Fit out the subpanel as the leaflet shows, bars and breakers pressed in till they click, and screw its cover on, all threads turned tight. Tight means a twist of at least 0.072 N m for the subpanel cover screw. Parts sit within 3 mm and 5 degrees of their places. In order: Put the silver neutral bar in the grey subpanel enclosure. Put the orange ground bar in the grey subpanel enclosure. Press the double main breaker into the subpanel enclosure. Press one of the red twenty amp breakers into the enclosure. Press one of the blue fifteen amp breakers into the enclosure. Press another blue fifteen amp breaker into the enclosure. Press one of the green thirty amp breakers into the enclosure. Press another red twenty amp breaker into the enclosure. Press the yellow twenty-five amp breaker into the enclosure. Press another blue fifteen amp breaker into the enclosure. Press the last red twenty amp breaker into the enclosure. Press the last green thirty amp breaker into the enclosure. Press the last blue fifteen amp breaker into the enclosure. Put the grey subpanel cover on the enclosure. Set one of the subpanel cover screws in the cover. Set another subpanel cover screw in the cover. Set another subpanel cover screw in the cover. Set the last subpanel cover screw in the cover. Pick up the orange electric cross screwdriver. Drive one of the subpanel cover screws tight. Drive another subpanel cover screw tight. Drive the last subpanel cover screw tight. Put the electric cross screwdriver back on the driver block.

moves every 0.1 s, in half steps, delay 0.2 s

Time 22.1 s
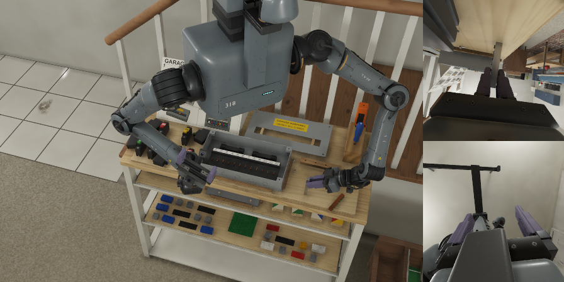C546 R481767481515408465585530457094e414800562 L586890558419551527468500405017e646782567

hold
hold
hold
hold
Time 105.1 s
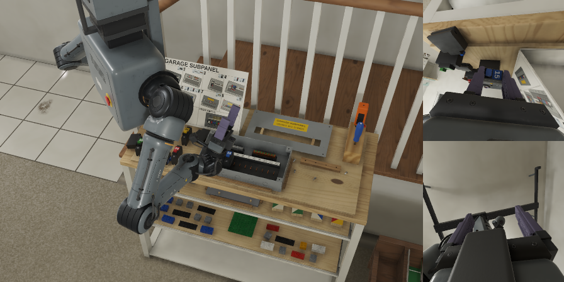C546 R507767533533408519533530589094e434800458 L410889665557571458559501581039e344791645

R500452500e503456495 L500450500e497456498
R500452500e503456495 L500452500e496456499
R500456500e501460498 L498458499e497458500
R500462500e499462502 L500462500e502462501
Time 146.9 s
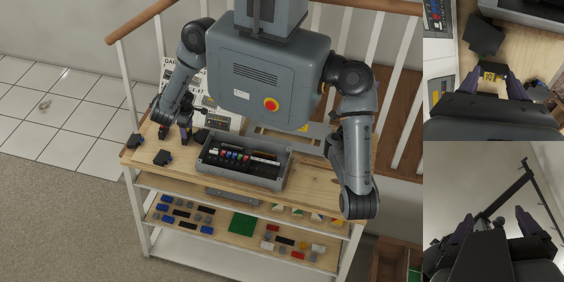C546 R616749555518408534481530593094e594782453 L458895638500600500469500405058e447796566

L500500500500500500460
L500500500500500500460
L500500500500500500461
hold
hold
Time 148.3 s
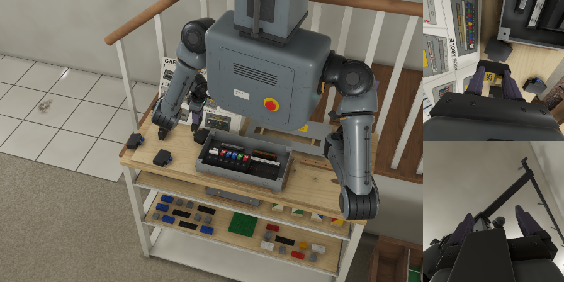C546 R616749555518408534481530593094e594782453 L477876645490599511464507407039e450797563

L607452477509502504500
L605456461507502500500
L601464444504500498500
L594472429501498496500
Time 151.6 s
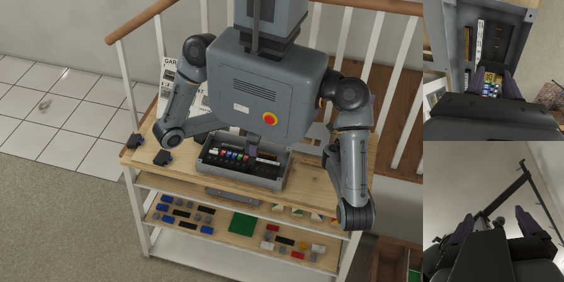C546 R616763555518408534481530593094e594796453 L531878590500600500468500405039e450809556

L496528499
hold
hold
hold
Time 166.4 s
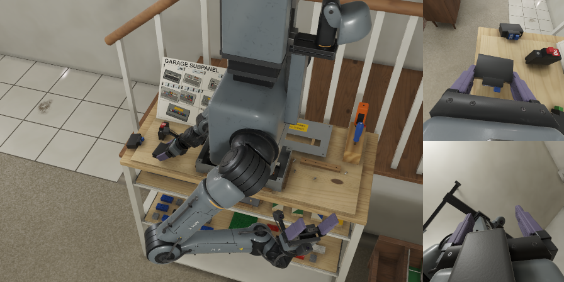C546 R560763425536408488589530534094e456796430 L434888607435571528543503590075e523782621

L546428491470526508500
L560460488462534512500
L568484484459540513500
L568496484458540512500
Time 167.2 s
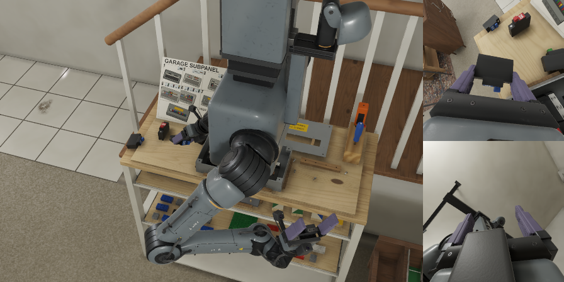C546 R560763425536408488589530534094e456796430 L457871602437575520573548549075e546773633

L566500486459540513500
L566500486459540513500
L566500486459538513500
L566500486459538513500
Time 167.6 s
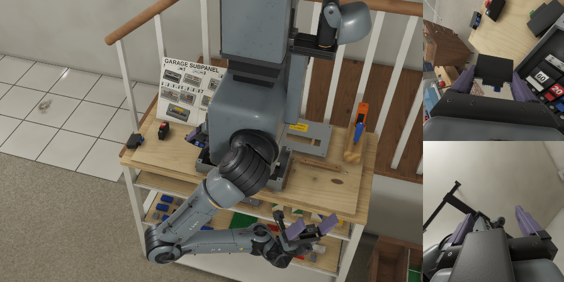C546 R560763425536408488589530534094e456796430 L474871599435575515576565501075e559770635

L568500487460540511500
L568500487460542511500
L571500486463542511500
L571500486463544511500
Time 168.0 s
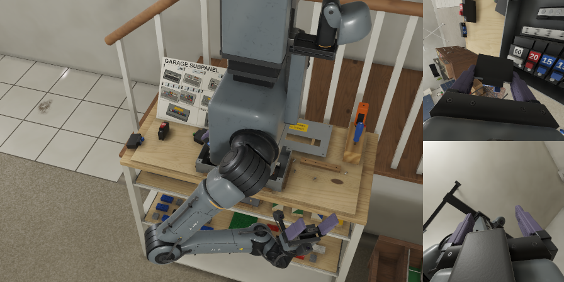C546 R560763425536408488589530534094e456796430 L489871596433573512563565458075e567768634

L570500488465544512500
L570500488465544512500
L571500486463544511500
L570500488464544509500
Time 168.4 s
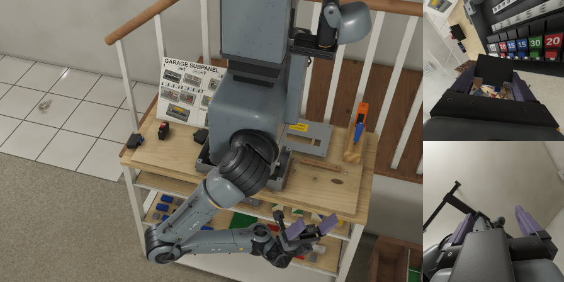C546 R560763425536408488589530534094e456796430 L505871593431571515538553424075e573769633

L570500488466544510500
L570500488465544512500
L572500487463544511500
L570502488464544509500
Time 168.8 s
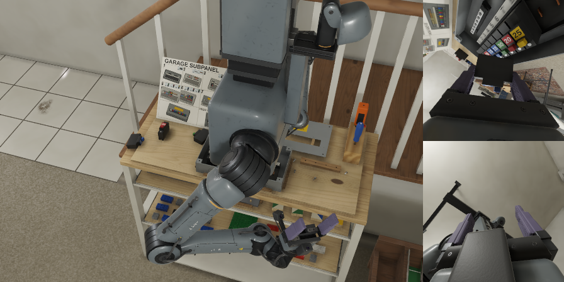C546 R560763425536408488589530534094e456796430 L521871591431570519505530405075e579771630

L561516489469540510500
L550534491474534509500
L532558493482522505500
L515578496490512503500
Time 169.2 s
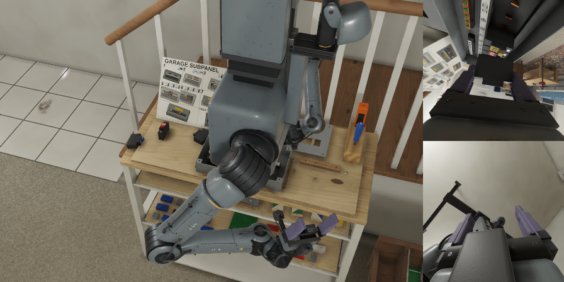C546 R560763425536408488589530534094e456796430 L533874588432570521477507403075e583774627

L503574500
L499556502498502499500
L498528503
L499508502
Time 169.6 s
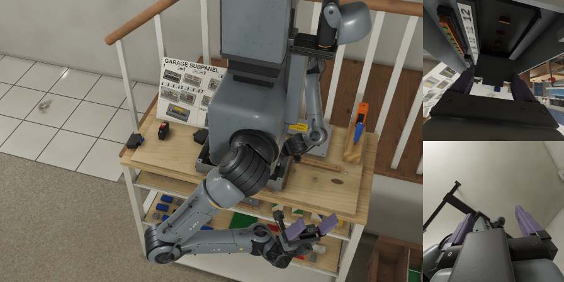C546 R560763425536408488589530534094e456796430 L536889588432570523468500405075e583784620

hold
hold
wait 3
L496508502
L493518503
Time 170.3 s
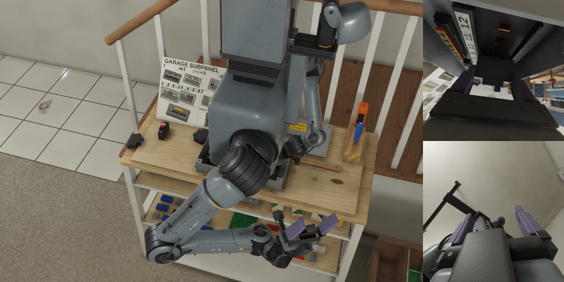C546 R560763425536408488589530534094e456796430 L536891588433571523468500405075e582786619

L494520501500498503500
L497518500
L499518502500500497500
L497518500499500494500
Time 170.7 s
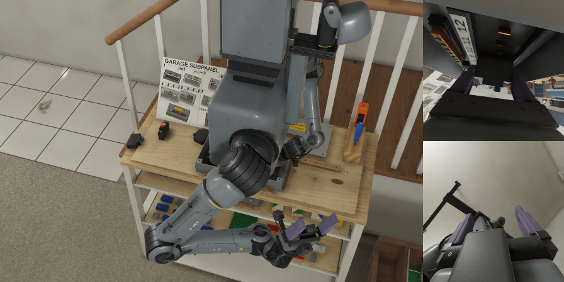C546 R560763425536408488589530534094e456796430 L535894589432570522469500405075e581787617

L497516500
hold
hold
hold
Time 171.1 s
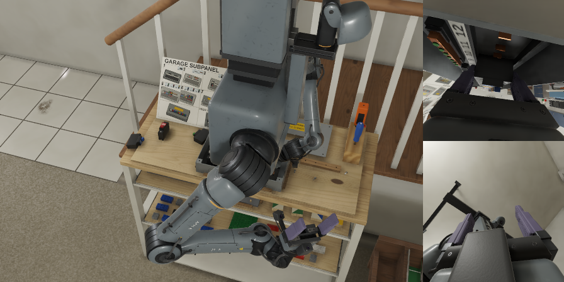C546 R560763425536408488589530534094e456795430 L535896589433571522469500405075e581788617

hold
L497512500
L497510500500500497513
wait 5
L503496500500500500500
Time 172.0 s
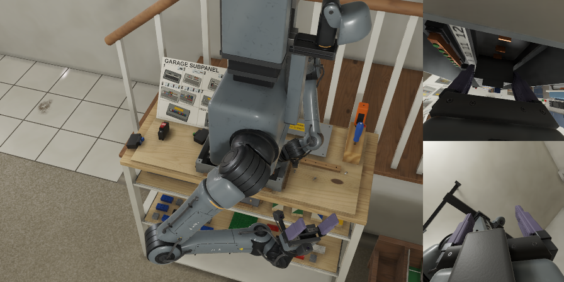C546 R560763425536408488589530534094e456796430 L535897589433571522469500405088e581789617

L503476500
L502452501500500500506
L497432505
L487424508500500503500
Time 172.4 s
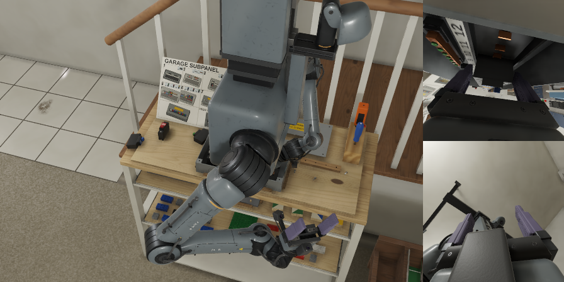C546 R560763425536408488589530534094e456796430 L535895588433571522469500405088e581787617

L467440519499500502500
L447464531498500499500
L421484547500500497500
L405496555499500494500
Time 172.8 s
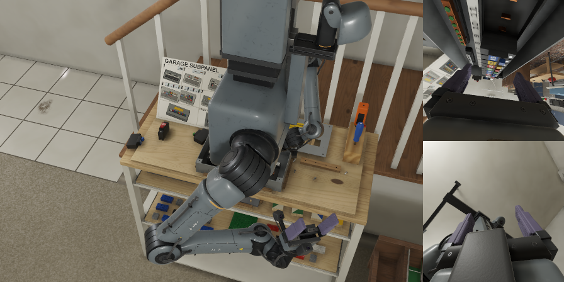C546 R560763425536408488589530534094e456796430 L530880592433571522469500405094e580776627

L400500559
L399500561498500496500
L400502559497500493500
L400500562497500493500
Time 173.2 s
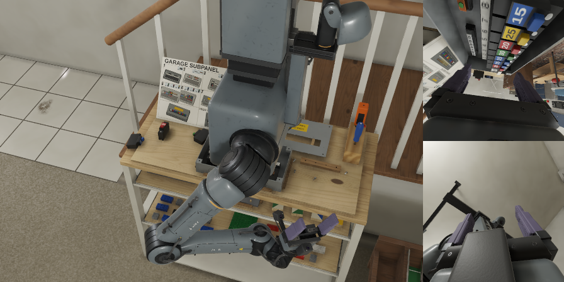C546 R560763425536408488589530534094e456796430 L512879602435573522468500405094e575771631

L400500559497500493500
L400500559
L400500559498500496500
L401500558497500493500e461512500
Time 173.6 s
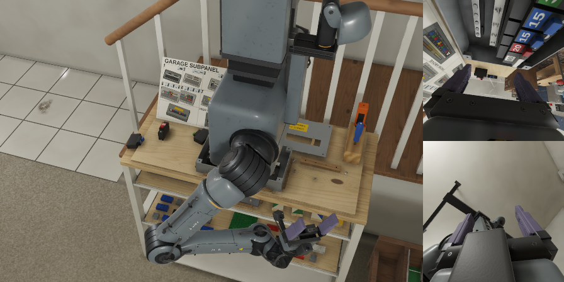C546 R560763425536408488589530534094e456796430 L486879617439576521468500405094e566767635

L400500559497498493500
L400502559497500493500
L400500559497500493500
L401502558499500494500
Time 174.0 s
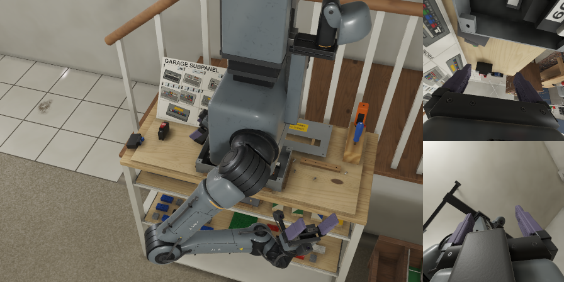C546 R560763425536408488589530534094e456796430 L464879630441579519469500405094e555771634

L412516553499500494500
L425532545
L450540529500500497500
L475540514
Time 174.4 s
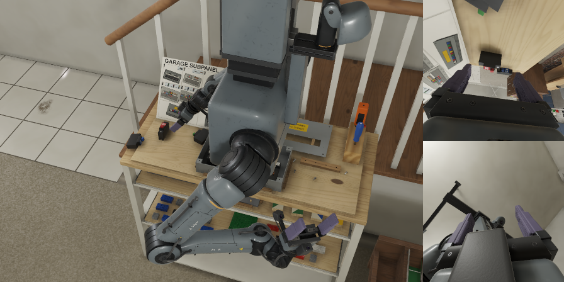C546 R560763425536408488589530534094e456796430 L443882642445581518469500405094e538778629

L492526504
L499508502
hold
hold
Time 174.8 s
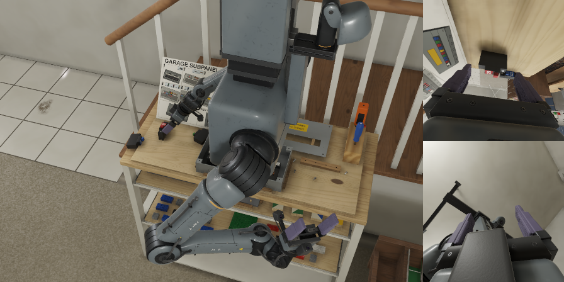C546 R560763425536408488589530534094e456796430 L437889645445582518469500405094e532781625

hold
hold
hold
L492516504
L483530507
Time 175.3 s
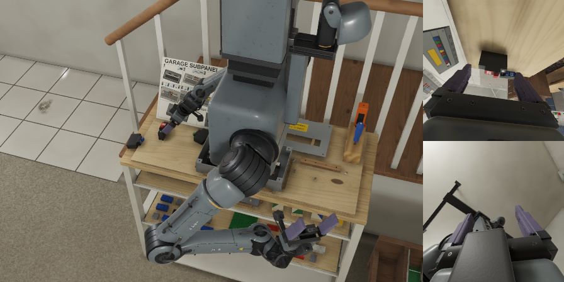C546 R560763425536408488589530534094e456796430 L437888645445582518468500405094e532781625

L474538506
L471542509
L477536508
L482526505
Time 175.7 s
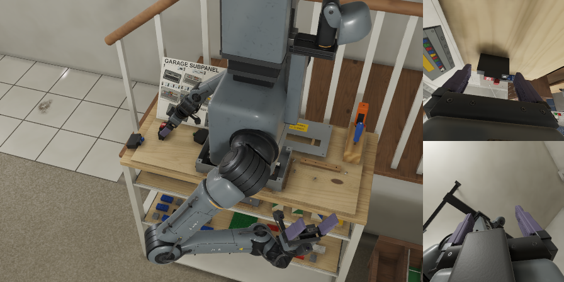C546 R560763425536408488589530534094e456796430 L433897647445582518469500405094e522787616

L492514504
L497504500
hold
hold
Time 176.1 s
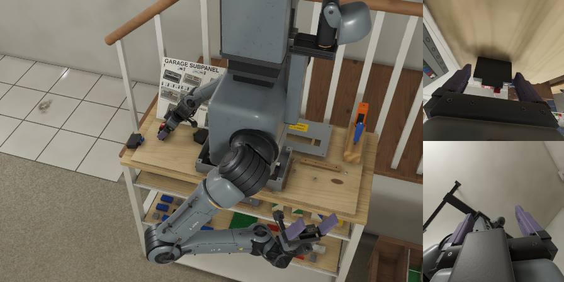C546 R560763425536408488589530534094e456796430 L430900648445582518469500405094e515790609

L500500500498500499460
L500500500498500499460
L500500500500500500460
hold
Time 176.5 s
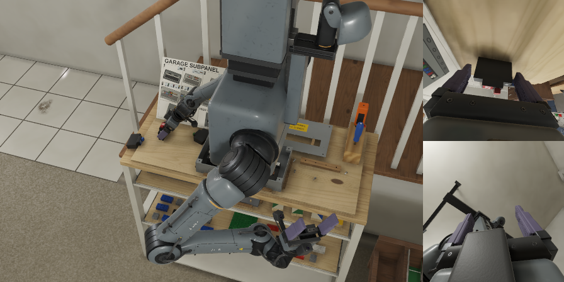C546 R560763425536408488589530534094e456796430 L430900648446582518469500405094e515790609

L500500500500500500460
L500500500500500500490
L500500500500500500490
L500500500500500500490
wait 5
L500474500
L503444500
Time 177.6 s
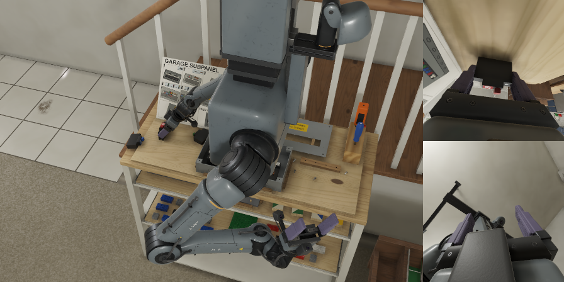C546 R560763425536408488589530534094e456796430 L430900648446582518469499405075e515790609

L508412503
L515396493500500500500
L533400481
L555420467
